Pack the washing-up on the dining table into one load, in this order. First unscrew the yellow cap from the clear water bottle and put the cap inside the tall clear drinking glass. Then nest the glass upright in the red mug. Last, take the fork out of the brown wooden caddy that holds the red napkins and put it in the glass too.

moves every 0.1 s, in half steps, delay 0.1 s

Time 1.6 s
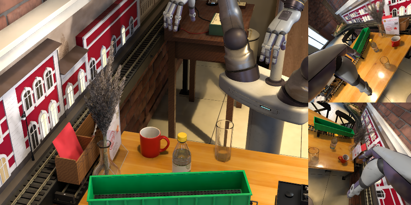C530 R523666678500600501434501424105t516488636i528615637m505616638r482616634 L596670613501600500565499576106t517512636i528385637m505384638r482384634

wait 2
Lr501510502
Lr504541499
Lr506569479
Lr505569459
Lr503543463
hold
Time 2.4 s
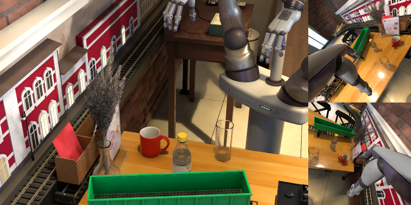C530 R523666678500600501434501424105t516488636i528615637m506616638r482616634 L596670613501600500565499576106t517512636i528385637m506384638r489459608

Lr500505490
Lr500503491
R496506488496502500500t500505501i500495501m500495500r500495500 L493504497500506500500t500494501i499506501m500506500
R491514467492504499500 L481512493500514500500t500489501i499511501m500512500
R487524444487506499500i499494500m500495500r500495500 L467522485500522500500t500488501i499512500m500512500
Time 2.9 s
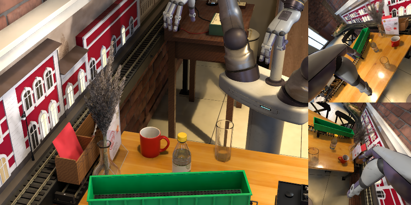C530 R522667674500600498433499425103t517492637i528611638m506612638r483612634 L594671613501600500569499572100t517507637i528391638m506390638r489469588

R484532425482508497500t500502500i500499500m500500499r500496500 L457528479500530500500t500488500i499510500m500512500
R481538416478508496500t500513502i500495501m500497500 L450530479500536500500t500489500i499510500m500512500
R484542413476506495500t500502500i500499500 L450530479499536502500t500488500i499511500m500512500
R488542414477506493500t500509502i500494501m500496501 L451532477499536502500t500488500i499510500m500512500
R489542412476504489500t500517501i499489501m500493500 L451532477499536502500t500489500i499510500m500512500
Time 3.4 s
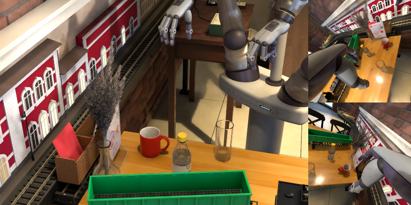C530 R518676654503598481429489431092t517499638i528606639m506609638r483608634 L583679608501600500587499549067t517490637i526407638m505407638r489469588

R489544412477502487500t500496499i500501499m500499500 L450532479499536502500t500491500i500505500m500505500
R487544411477502487500t500491498m500501500 L450532479500538500500t500498500i500505500m500505500
R488544414478502485500 L450532479500536500500t500498500i500504500m500502500
R487546416477502482500 L450532479499536502500t500497499i500504499m500504499r500500499
R486550415477500482500i500501500 L449532476497538501500t501484497i499509498m500509497r500501496
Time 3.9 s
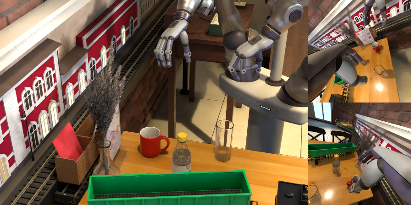C530 R515689626516590460425485436094t516496637i528607638m505607638r483608634 L567689601500600500599500513047t517481637i525416638m506417638r489469588

R485552417479500481500 L451532477498536499500t500497500i500503500m500502500r500501500
R480556417480500479500 L450534479500536500500t500503501i500499501m500497501r500500501
R480558419479500477500 L450534479500536500500i500496501
R479558426479500477500 L450532479500536500500
R477562431481498478500 L452530479500534500500
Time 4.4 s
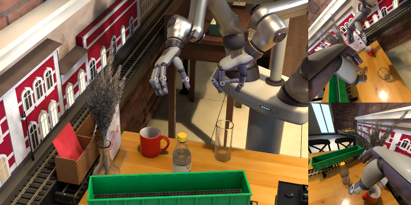C530 R512703606531578446423487438095t517495637i528607638m505607638r483608634 L555697596501600500598499481045t517479637i525418638m506418638r489470588

R477566438483498476500 L454530480500534500500
R478576440482498474500 L451532477500536500500
R481580443482498474500 L454534476500532500500
R485584451485496473500 L457538468500522500500
R492580460486496475500 L464536467502514501500
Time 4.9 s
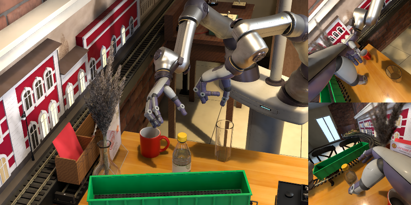C530 R508723589549559436422496437095t517495637i528607638m506607638r483608634 L542705589500600499588500452046t517480637i525417638m506417638r489469588

R502570467491500486500 L473530470
R512560470494500493500 L485524477500502500500
R514548475497500497500 L495514490
R512538481 L499504497
R511520489
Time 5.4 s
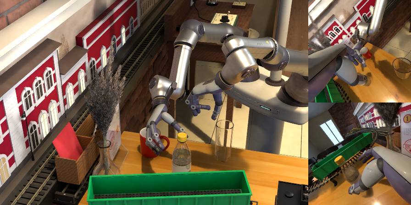C530 R510739581555550433423500436095t517495637i528607638m505607638r483608634 L537712584500600500585500447046t517480637i525417638m506417638r489469588

hold
R500498500
hold
R501500498
R504506491
R509514482
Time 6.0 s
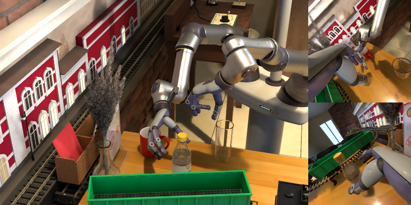C530 R511741580555550433423500436095t517495637i528607638m506607638r483608634 L537712584500600500585500448046t517480637i525417638m505417638r489469588

R516524474
R519530469t500502500i500497500m500498500r500498500
R519528469t500505500i499494500m500496500r500495500
R518524470t500505500m500495500
R514520475t500505500i500496500m500496500r500495500
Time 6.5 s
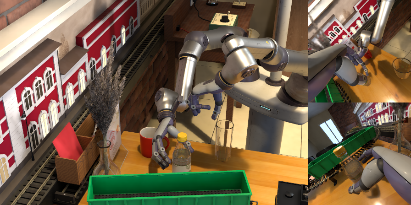C530 R515748571555550433423500436087t517500637i527602638m505604638r483604634 L537712584500600500585500448046t517480637i525417638m505417638r489469588

R509516482t500509501i500494501m500497500
R504508491t500501500i500499500m500499500r500499500
Rm500499500r500499500
R500500500
Rt500501500i500498500m500498500r500498500
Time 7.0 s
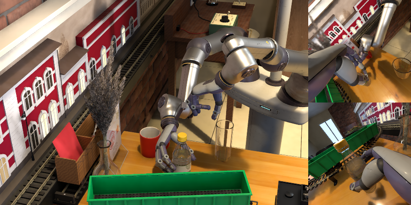C530 R517750569555550433423500436081t517503637i527600638m506601638r484602634 L537712584500600500585500448046t517480637i525417638m506417638r489469588

Rt500504500i499494500m500495500r500495500
hold
Rt500504500i499495500m500495500r500495500
Rt500504500i499495500m500495500r500495500
Rt500504500i499495500m500495500r500495500
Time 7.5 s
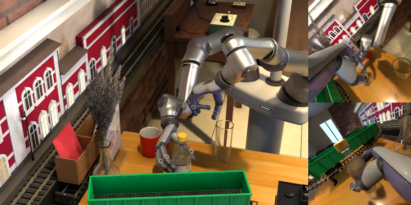C530 R517750569555550433423500436070t517507637i526593638m506595638r484595634 L537712584500600500585500448046t517480637i525417638m506417638r489469588

Rt500504500i500495500m500495500r500495500
Rt500504500i500495500m500495500r500495500
Rt500504500i500495500m500495500r500495500
Rt500504500i500495500m500499500r500495500
Rt500504500i500501500r500495500
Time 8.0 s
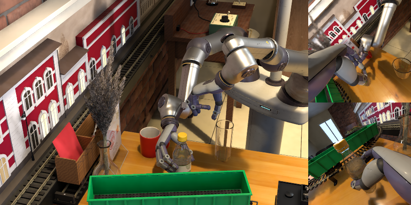C530 R517750569555550433423500436058t517513637i526586638m506589638r485588634 L537712584500600500585500448046t517480637i525417638m505417638r489469588

Rt500506499i500496499m500497499r500495500
Rt501527496i499485498m500490498r500496499
Rt503544487i498473494m500484496r501493499
Rt505551482i498470492m500483495r501491498
Rt505552481i497469491m500481495
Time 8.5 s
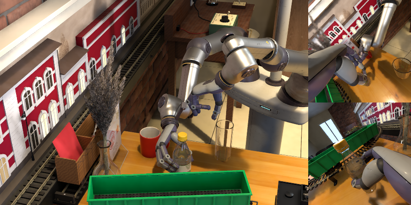C530 R517750569555550433423500436052t517517637i525583638m505587638r485585634 L537712584500600500585500448046t517480637i525417638m505417638r489469588

Ri497469491m500480495
hold
Rm500481495
hold
R503496503
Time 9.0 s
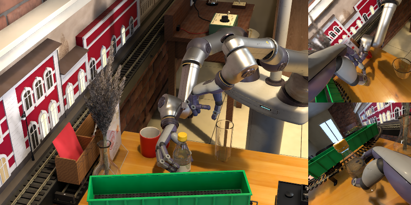C530 R517750569555550433423500436050t517518637i525582638m505586638r485584633 L537712584500600500585500448046t517480637i525417638m505417638r489469588

R507490505
R518486514
R531484525
R542490536
R549494540
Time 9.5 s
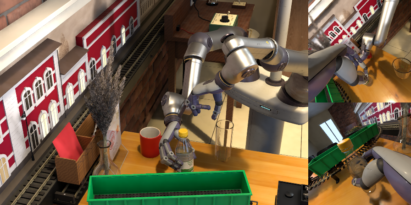C530 R523748574555550433423500436048t517518637i525581638m506585638r485584633 L537712584500600500585500448046t517480637i525417638m505417638r489469588

R553496542502500501500
R549498540
R537502531
R521506517
R512506507
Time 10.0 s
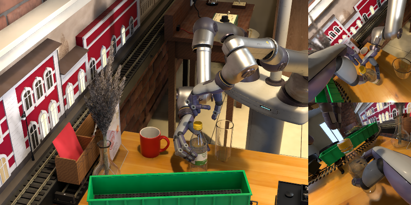C530 R534749583555550433423500437048t517518637i525581638m506584638r485584633 L537712584500600500585500448046t517480637i525417638m505417638r489469588

R507504505
R503504503
hold
hold
R503504499504500501500 L496508499
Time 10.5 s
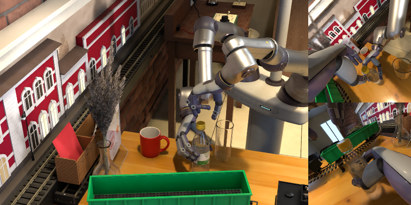C530 R535750583555550433423499436048t517518637i525581638m505585638r485584633 L537712584500600500585500448046t517480637i525417638m506417638r489469588

R505504498506500502500 L496520499
R505502498506500502500 L498530499
R505502498506500502500 L498532499
L498528499
R501500498 L498524499t500496500i500503500m500503500
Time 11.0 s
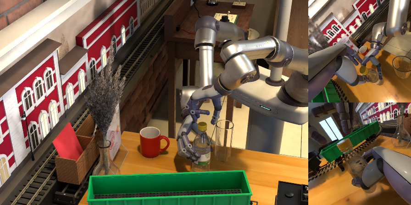C530 R536750583554554435423500436048t517518637i525581638m505584638r485584633 L536719584500600500585500448046t517480637i525417638m505417638r489469588

L500518500t500494499m500502499
L500514500t501483497i499508499m500507498r500501497
L500506500t500498500i500502500m500501500r500500501
Lt500491498i500506499m500505499r500501498
Lt499508501i500498500m500499501r500499502
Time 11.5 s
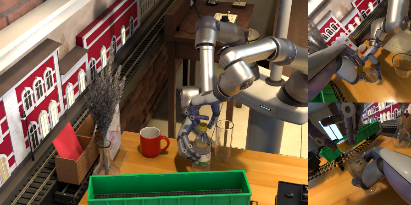C530 R536750583554554435423500436048t517518637i525581638m505584638r485584633 L536722584500600500585500448031t517470636i525423638m505422637r489470587

Lt499502501i500502500m500501501
Lt500505501i500503500m500503501
Li500504500
Lt500501500i500504500m500505500
Li500504500m500505500
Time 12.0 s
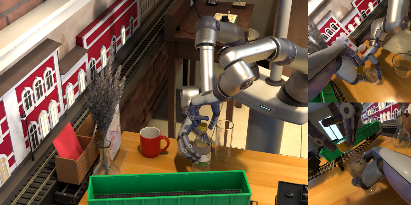C530 R536750583554554435423500436048t517518637i525581638m506584638r485584633 L536722584500600500585500448031t517474637i524427638m506425638r489469588

Lm500499500
Lt500496500i500501500m500502499r500500499
Lt502480495i499508498m500510496r500501496
Lt504463486i499517493m500519491r500502495
Lt504460482i498521492m500522490r500501495
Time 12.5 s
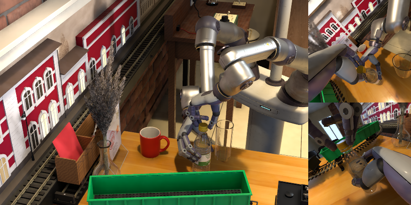C530 R536750583553554435423500436048t517518637i525581638m506584638r485584633 L536722584500600500585500448024t517469636i524430638m506428638r489469586

Lm500522489r500501495
Lt505459479i498521491m500524487r500501495
Lt505457478i498522491m500525487r500501495
Lr500501495
Lr500501495
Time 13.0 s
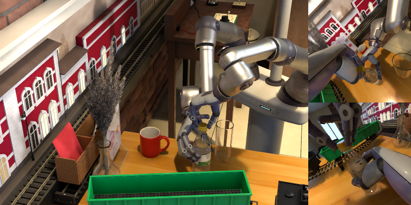C530 R536750583554554435423500436048t517518637i525581638m506584638r485584633 L536722584500600500585500447021t518467636i524431637m506428637r489471578

Lr500501495
Lr500500495
hold
hold
Rt503550480m500484495
